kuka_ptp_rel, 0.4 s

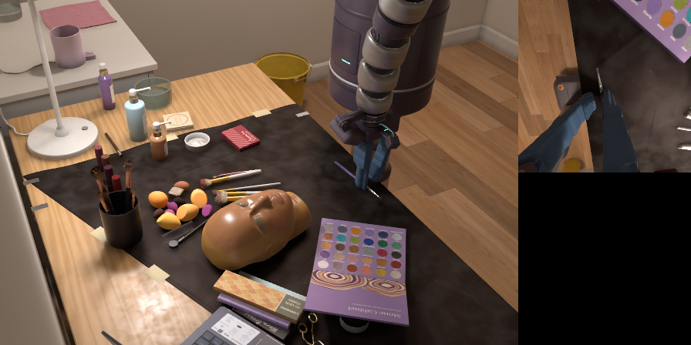R joints -50 24 -10 32 -16 -7 168, 230 269 15, 0 1 -100, 99 11 1, 20. Torso joints 351. Camera 992 1211 957, -36 -71 -61, -89 45 0

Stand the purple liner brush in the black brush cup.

PTP_REL {A1 -0.98, A2 -0.01, A3 -0.85, A4 0.25, A5 -0.24, A6 -0.39, A7 -4.00}
